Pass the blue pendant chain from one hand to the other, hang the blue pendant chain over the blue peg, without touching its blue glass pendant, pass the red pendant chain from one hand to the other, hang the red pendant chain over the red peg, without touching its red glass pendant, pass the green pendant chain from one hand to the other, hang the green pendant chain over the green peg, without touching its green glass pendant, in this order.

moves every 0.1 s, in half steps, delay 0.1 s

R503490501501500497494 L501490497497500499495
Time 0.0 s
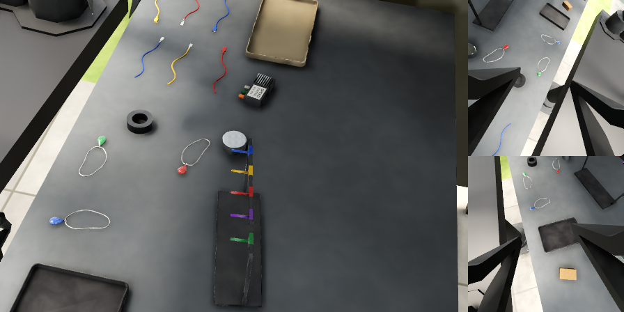C546 R429700403529577556595484474066 L455700529493571430401489498066

R507496506 L504492489496500497500
R518504514502498499493 L510492475494502496490
R531520527503496501500 L516496450491506495500
R545540543502494504494 L526500424488508494495
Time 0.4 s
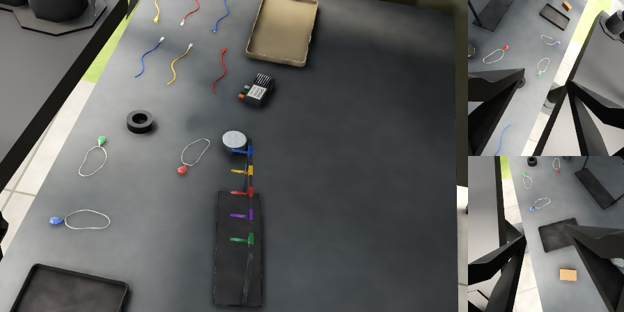C546 R429701403528577557595484475053 L456700528493570429401489499056

R556556557501492506500 L532506399483512493500
R567572570502490508494 L537510378480514492495
R573582578502490510500 L540516366478514491500
R575588584502488513495 L541516359478514491500
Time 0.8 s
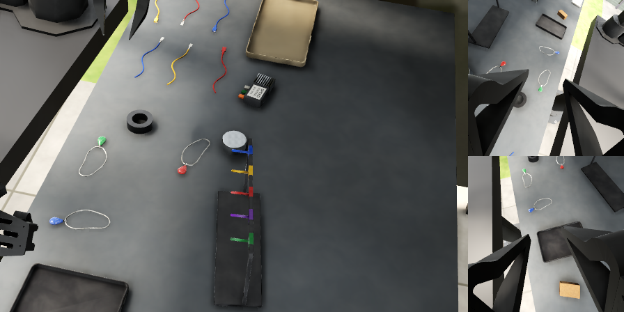C546 R437711412521579558597489479041 L460703513490565425400493507046

R575590584502488513500 L541518359478514491500
R573592585499490512496 L538516360479514492500
R572590581497492512500 L534514375480512494500
R567588576496492511500 L528508396481508493497
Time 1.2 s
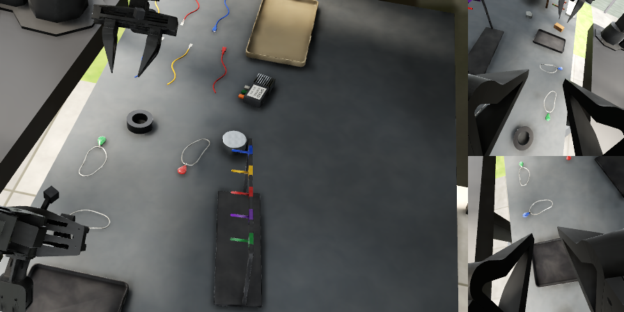C546 R447726423511580559599497485032 L466707493487558419401498515046

R562586570494492510500 L521502423487506495497
R554582563491492509500 L516494450489504496500
R548570555492492506500
R539554546494494505497 L506486484
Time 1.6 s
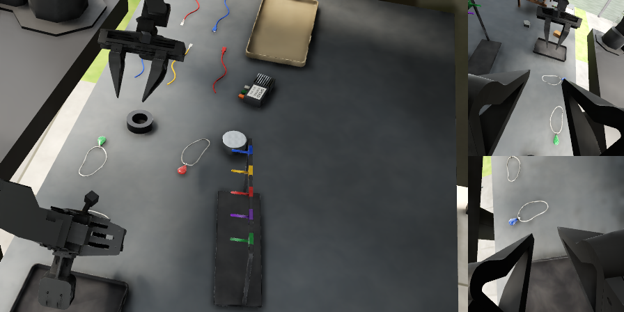C546 R456741434503583556599504489032 L469710482485553417402501519043

R529534533496494502500
R519516522498496501500 L502484490
R513502514
hold
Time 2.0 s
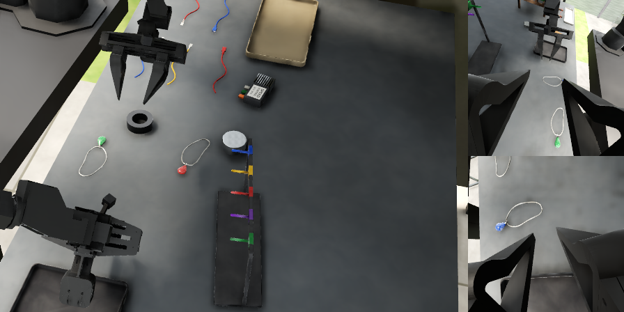C546 R459748438499584554599507491029 L469710481484553417402501519043

hold
hold
R507492514501500497496
R508498525501500497491
R510506544500500496500
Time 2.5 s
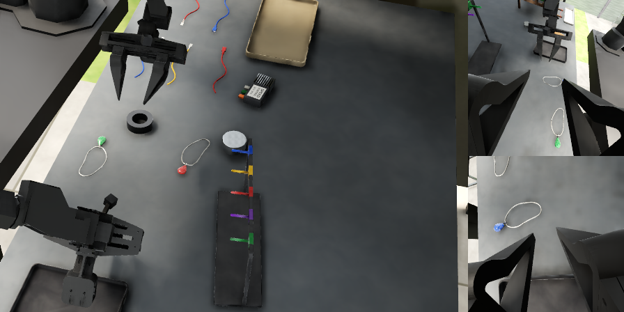C546 R460749438499585553599507491026 L469710481484553417402501519043

R510514559501498493495
R512520572
R510524577501496493500
R510522568
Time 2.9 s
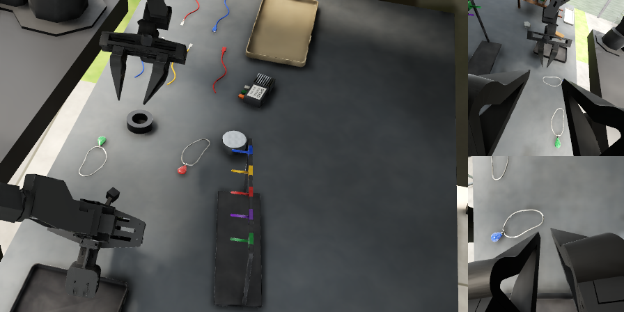C546 R460752445499585553600506492015 L469710481484553417402501519043

R509520556
R506518537
R504516522501500497500
R501514511
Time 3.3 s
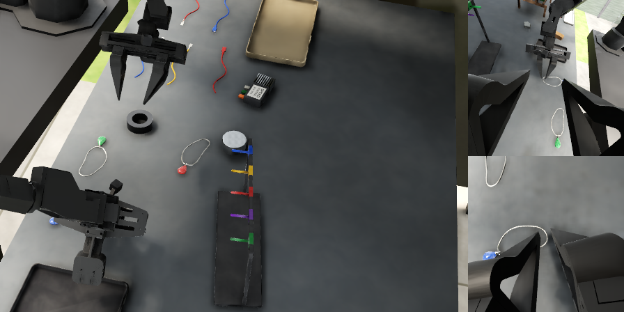C546 R460757454499585552600505494015 L469710481484553417402501519043

R500512504500500500500
R498512505
R497514504500500500500
hold
hold
R497514504500500500497
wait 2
R497512504498500501496
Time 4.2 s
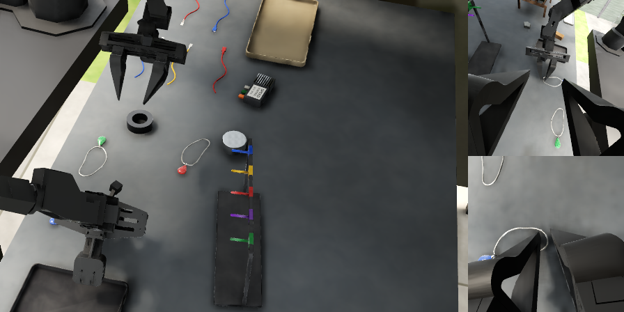C546 R460759454499585553600505494014 L469710481484553417402501519043

hold
R494514505498498501497
hold
R492512506499498503497
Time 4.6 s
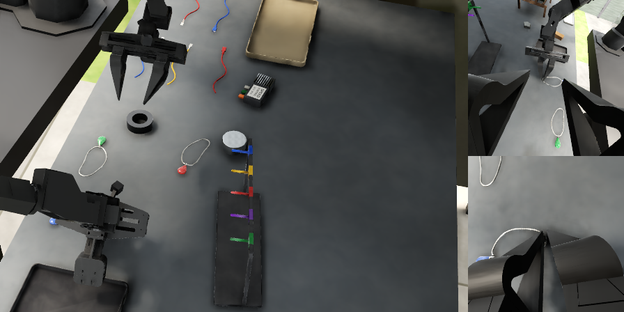C546 R460759454500585553600504493005 L469710481484553417402501519043

hold
hold
hold
hold
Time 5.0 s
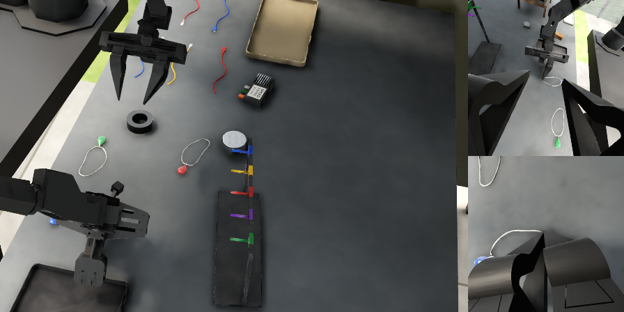C546 R461759454500585553600504493000 L469710481484553417402501519043

hold
hold
R490498507501498502500
R491482509502498499500
R489460510504498498500 L501486493
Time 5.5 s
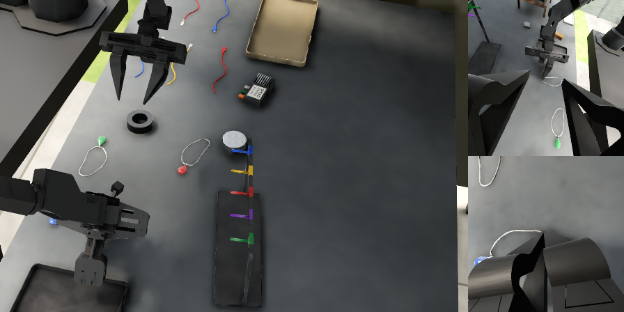C546 R461759454500585553600504493000 L469710481484553417402501519043

R486440509505498496500 L499486489
R481420507506498495500 L497490479
R482400504509500491500 L496492469497498499500
R479386501513502490500 L494496454
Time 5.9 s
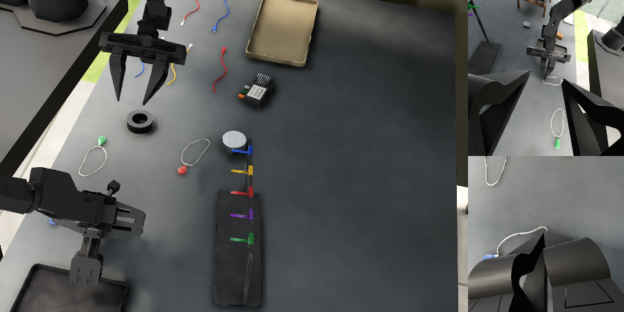C546 R458758454499585553600506494000 L469710481484553417402501519043

R471378499517502490500 L493500444
R462374498521502488500 L491504435
R456372496523504487500 L491504434
R461370497523506489500 L490502438
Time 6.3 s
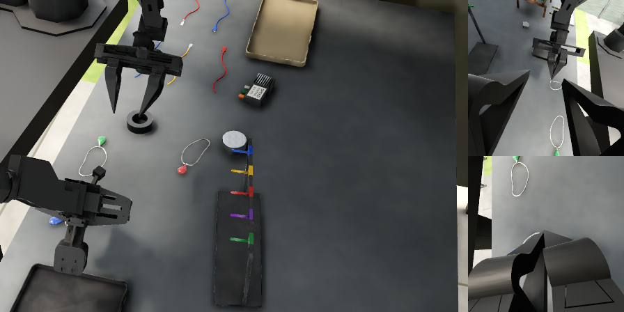C546 R453747454500582557600505493000 L467712474485553417402500518043

R471368500525506488500 L493500448496502497500
R494364505527506487500 L495494461
R514362511527506487500 L501490473
R541368516525506488500 L502486481
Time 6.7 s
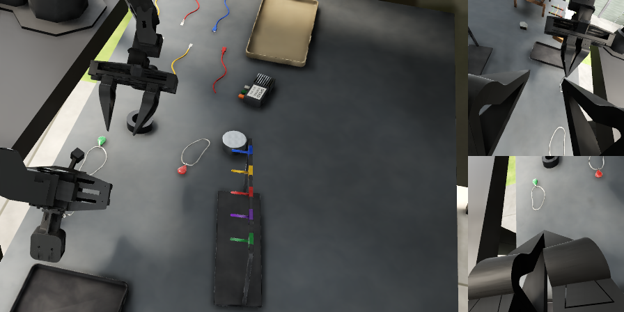C546 R447733454504575566600503491000 L466715466484553417402501519043

R565374520525506488500
R579386522523506489500
R582408519520506491500
R572434517515504495500
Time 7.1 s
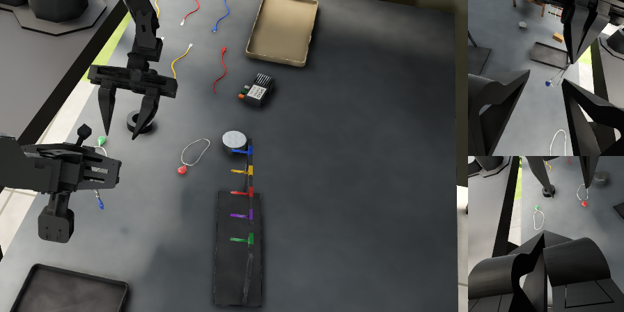C546 R454717456508567574599501488000 L466716465484553417402501520043

R561446513512504497500
R545454510
R530462508507502497500
R518472505
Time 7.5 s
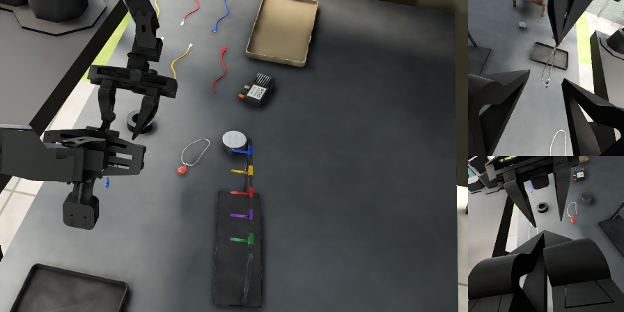C546 R464710458511562577599500486000 L466716465484553417402501520043

hold
hold
hold
hold
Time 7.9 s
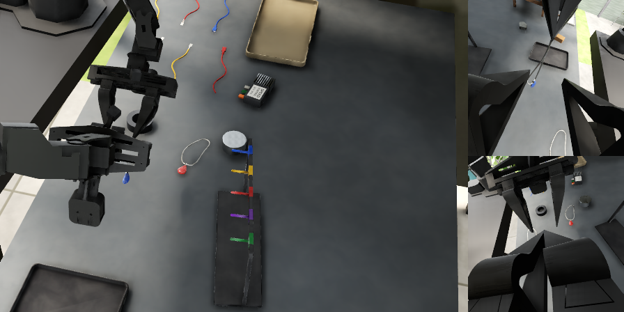C546 R465709458511562578599500486000 L466716465484553417402501520043

hold
hold
hold
hold
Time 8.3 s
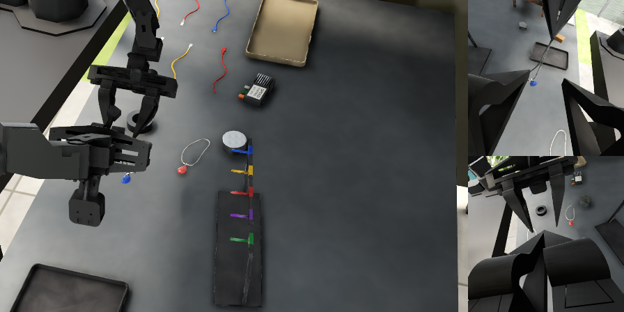C546 R465709458511562578599500486000 L466716465484553417402501520043

hold
hold
hold
hold
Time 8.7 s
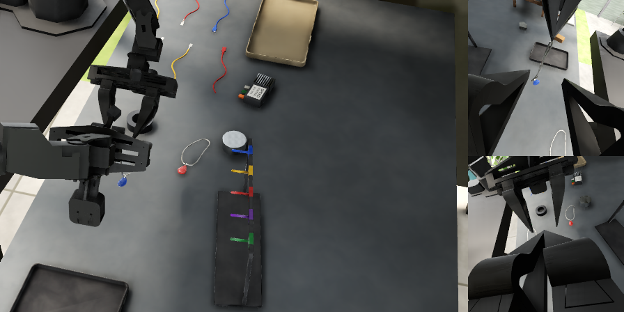C546 R465709458511562578599500486000 L466716465484553417402501520043

hold
hold
hold
hold
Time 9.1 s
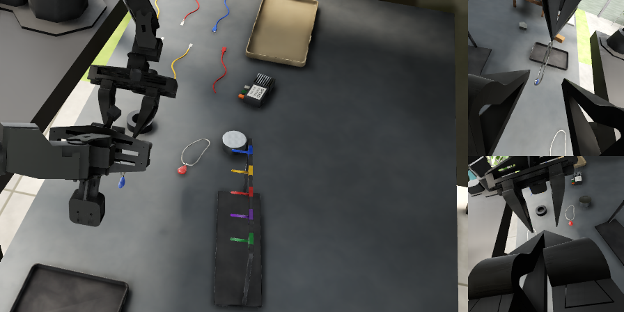C546 R465709458511562578599500486000 L466716465484553417402501520043

hold
hold
hold
hold
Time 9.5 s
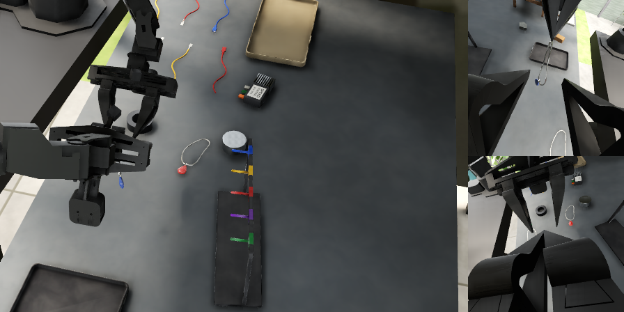C546 R465709458511562578599500486000 L466716465484553417402501520043

hold
hold
hold
hold
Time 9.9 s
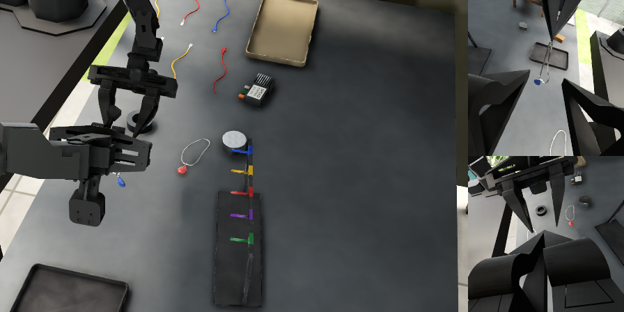C546 R465709458511562578599500486000 L466716465484553417402501520043

hold
hold
hold
hold
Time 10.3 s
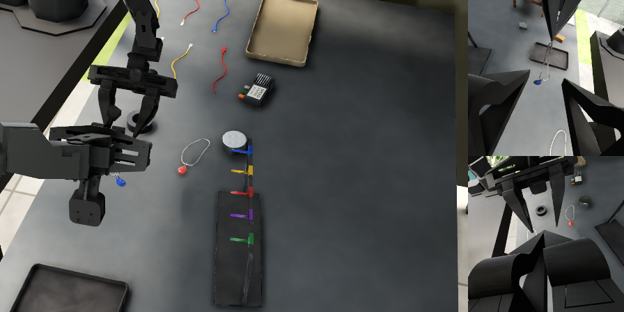C546 R465709458511562578599500486000 L466716465484553417402501520043

hold
hold
hold
hold
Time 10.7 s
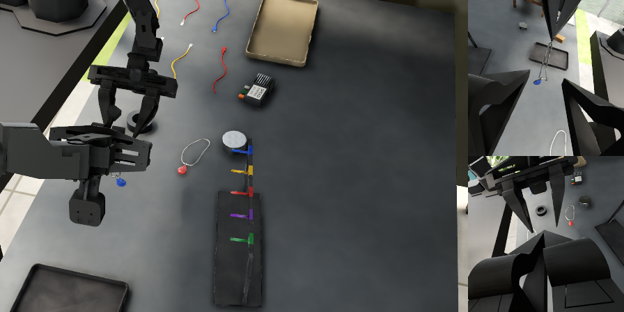C546 R465708458511562578599500486000 L466716465484553417402501520043

hold
hold
hold
hold
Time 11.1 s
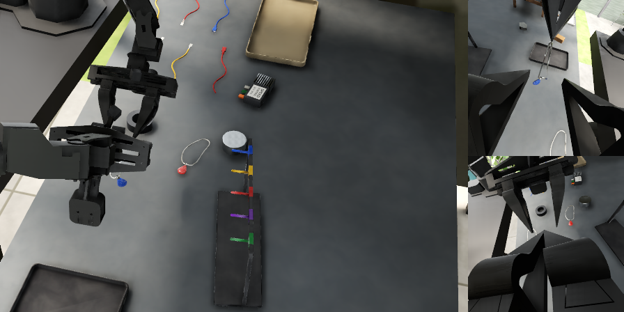C546 R465708458511562578599500486000 L466716465484553417402501520043

hold
hold
hold
hold
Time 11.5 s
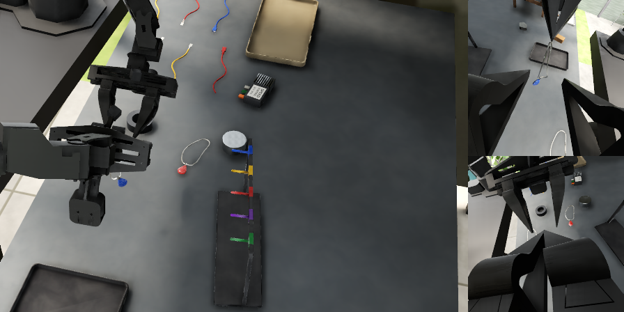C546 R465708458511562578599500486000 L466716465484553417402501520043

hold
hold
hold
hold
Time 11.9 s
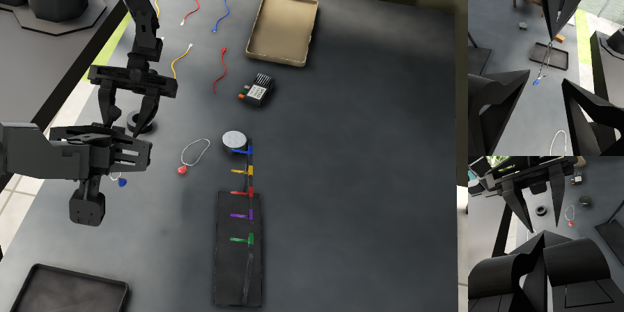C546 R465708458511562578599500486000 L466716465484553417402501520043

hold
hold
hold
hold
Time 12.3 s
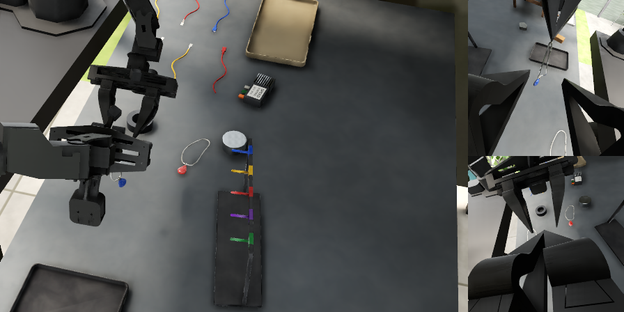C546 R465708458511562578599500486000 L466716465484553417402501520043

hold
hold
hold
hold
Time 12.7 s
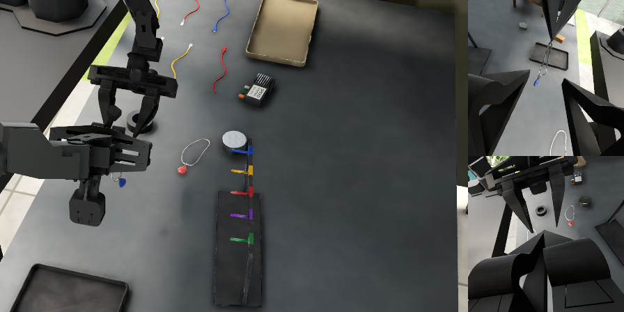C546 R465708458511562578599500486000 L466716465484553417402501520043

hold
hold
hold
hold
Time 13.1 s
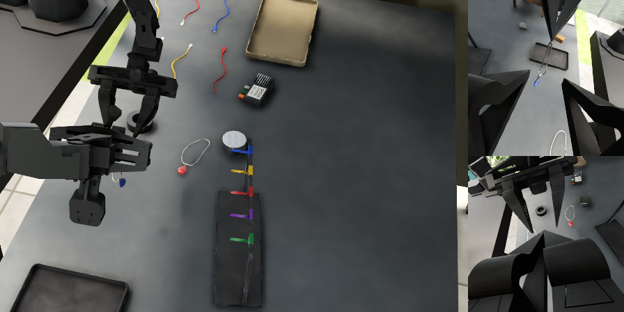C546 R465708458511562578599500486000 L466716465484553417402501520043

hold
hold
hold
hold
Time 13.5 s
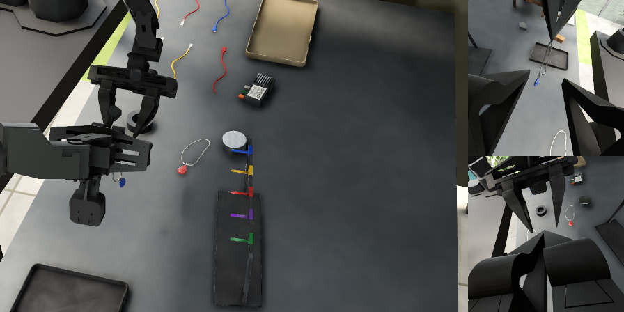C546 R465708458511562578599500486000 L466716465484553417402501520043

L500482487495498498492
L500480478495498498482
L499478461
L500476449493498499500
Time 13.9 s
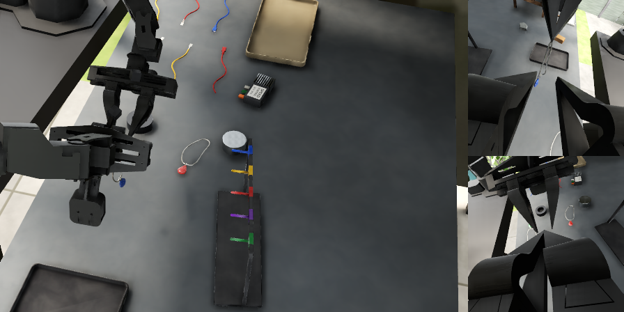C546 R465708458511562578599500486000 L466716464484553417402501519025

L501476442494498496500
L501476446494498496500
L502478457
hold
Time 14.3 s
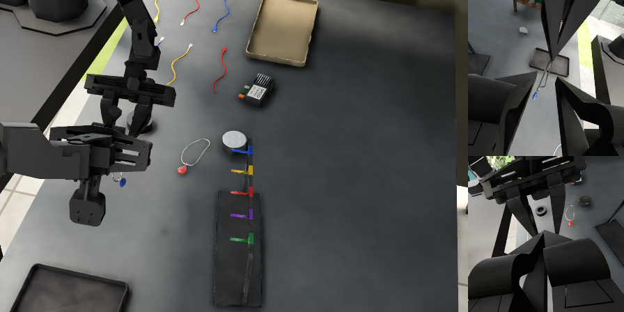C546 R465708458511562578599500486000 L465715457485552416402501518025

L503480483
hold
hold
hold
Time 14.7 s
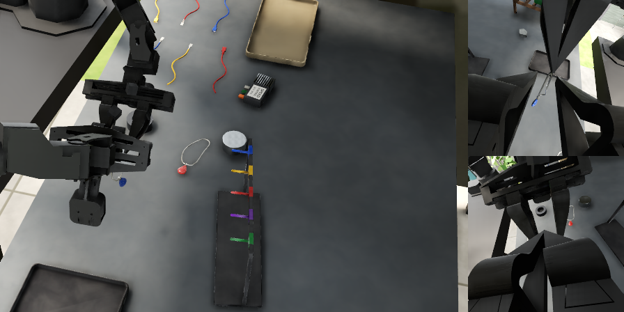C546 R466708458511561578599500486000 L465715454485552416402502518025

hold
L501480493495500498475
hold
hold
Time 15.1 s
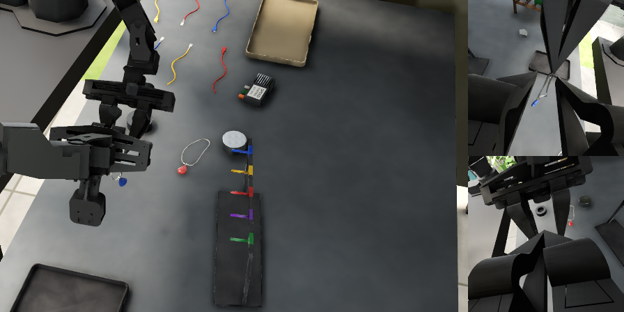C546 R466708458511561578599500486000 L465715454486552416402502518025

hold
hold
hold
hold
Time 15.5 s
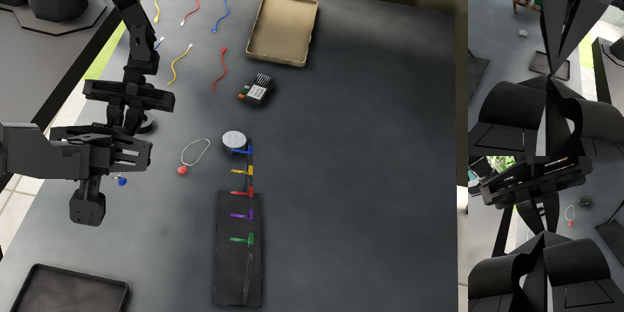C546 R466708458511561578599500486000 L465714454485552416402502518000

hold
hold
hold
hold
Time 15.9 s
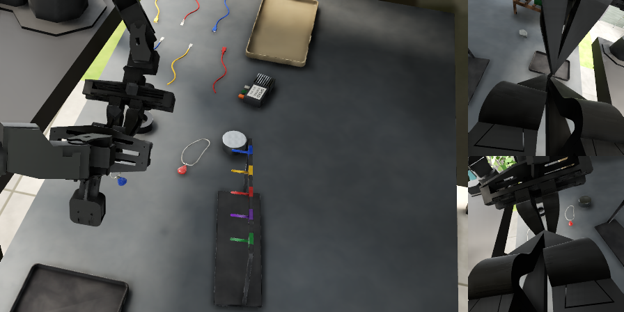C546 R466708458511561578599500486000 L465714454485552416402502518000

hold
hold
hold
hold
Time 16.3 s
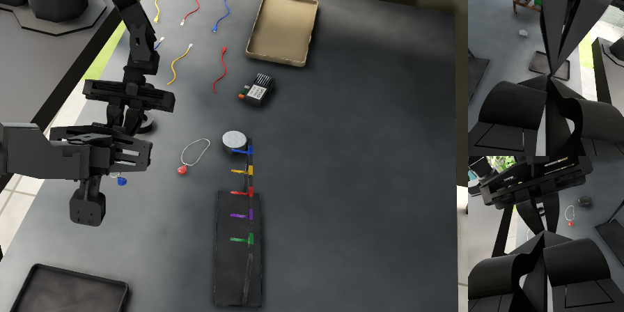C546 R466708458511561578599500486000 L465714454485552416402502518000

hold
hold
hold
hold
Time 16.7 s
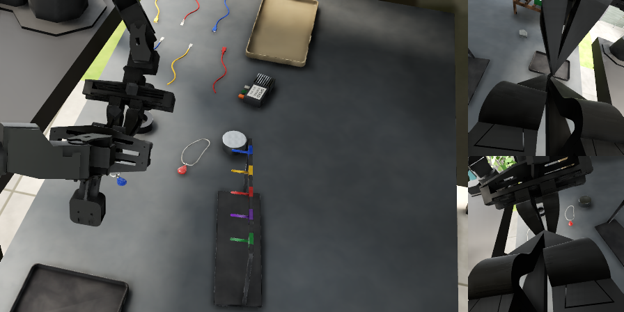C546 R466708458511561578599500486000 L465714454485552416402502518000

hold
hold
hold
hold
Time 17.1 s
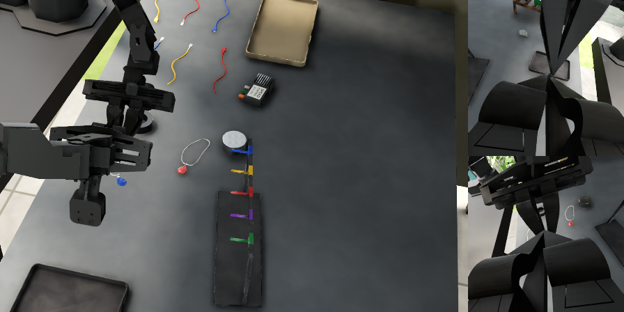C546 R466708458511561578599500486000 L465714454485552416402502518000

hold
hold
hold
hold
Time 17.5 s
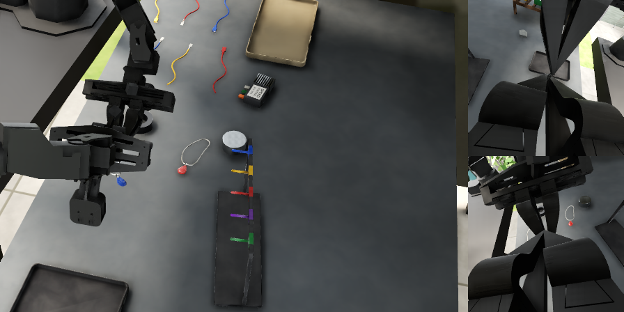C546 R466708458511561578599500486000 L465714454485552416402502518000

hold
hold
hold
hold
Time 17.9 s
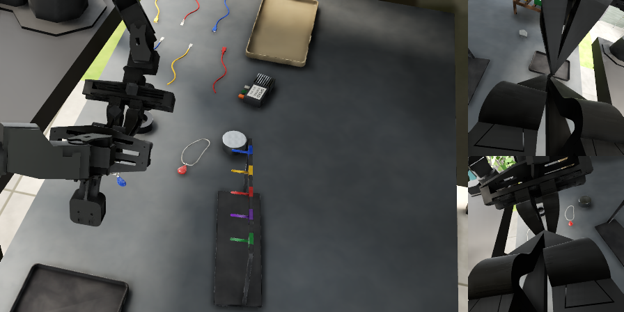C546 R466708458511561578599500486000 L465714454485552416402502518000

hold
hold
hold
hold
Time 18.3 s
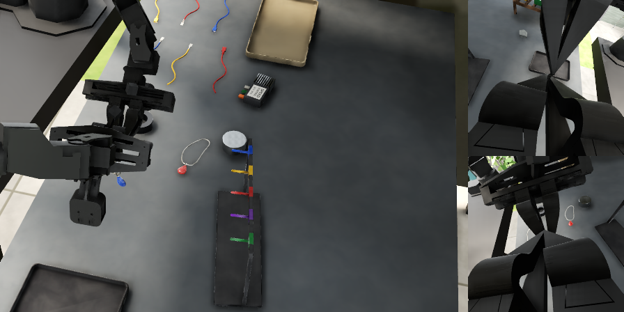C546 R466708458511561578599500486000 L465714454485552416402502518000

hold
hold
hold
hold
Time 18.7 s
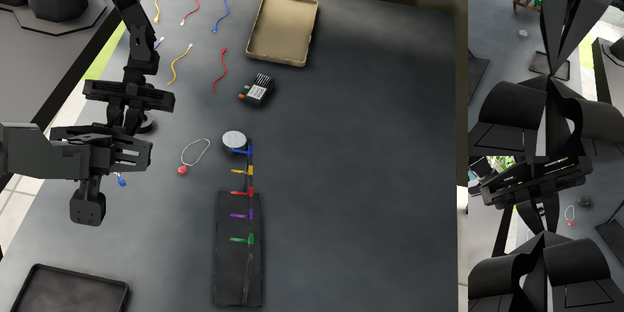C546 R466708458511561578599500486000 L465714454485552416402502518000

hold
hold
hold
hold
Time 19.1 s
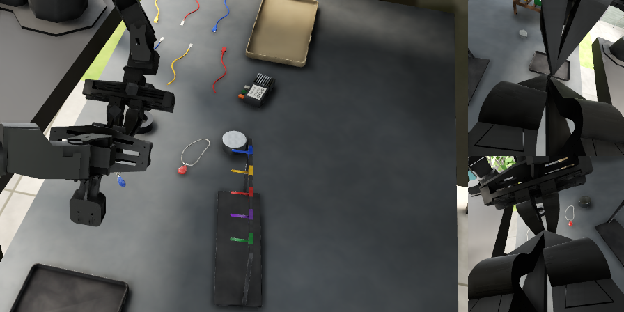C546 R466708458511561578599500486000 L465714454485552416402502518000

hold
hold
hold
hold
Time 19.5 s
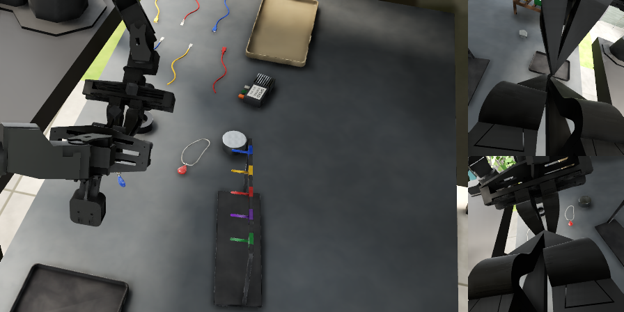C546 R466708458511561578599500486000 L465714454485552416402502518000

hold
hold
hold
hold
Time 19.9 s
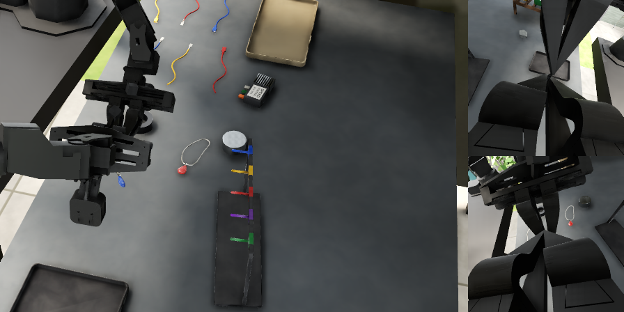C546 R466708458511561578599500486000 L465714454485552416402502518000

hold
hold
hold
hold
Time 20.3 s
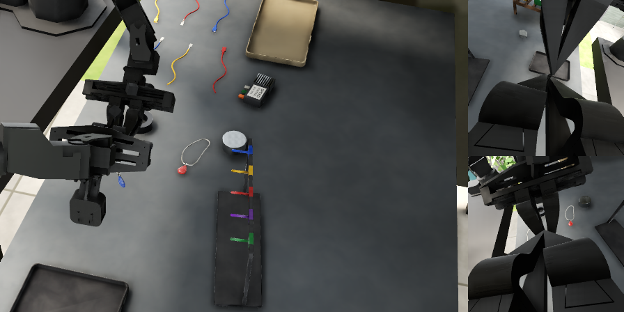C546 R466708458511561578599500486000 L465714454485552416402502518000

hold
hold
hold
hold
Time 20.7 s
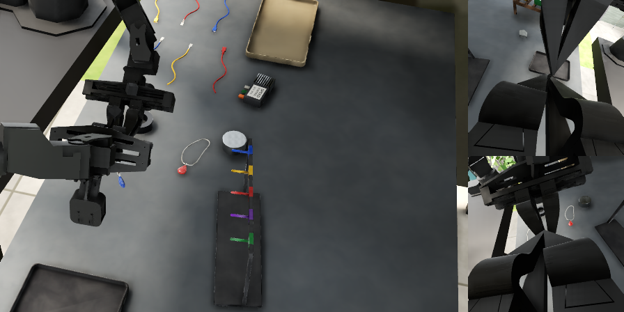C546 R466708458511561578599500486000 L465714454485552416402502518000

hold
hold
hold
hold
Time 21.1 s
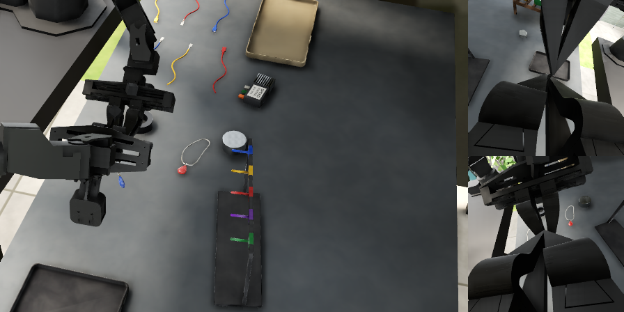C546 R466708458511561578599500486000 L465714454485552416402502518000

hold
hold
hold
hold
